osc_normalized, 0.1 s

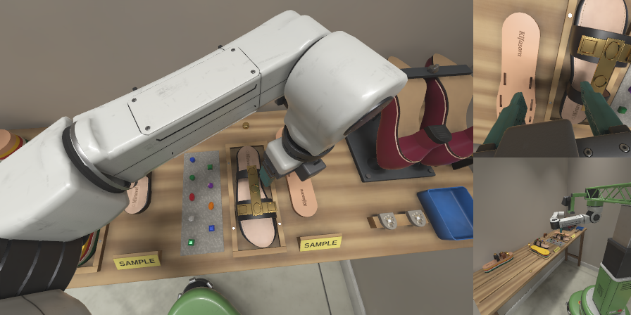R 648 239 88, 0 0 -100, -91 41 0, 74. Base. Head 40 66. Camera 488 233 441, 31 26 -91, 64 -77 0

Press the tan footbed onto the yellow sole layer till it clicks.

[0.077, -0.083, -0.061, -0.002, 0.001, -0.186, -0.57, 0.000, 0.000, 0.000, 0.000, 0.000]
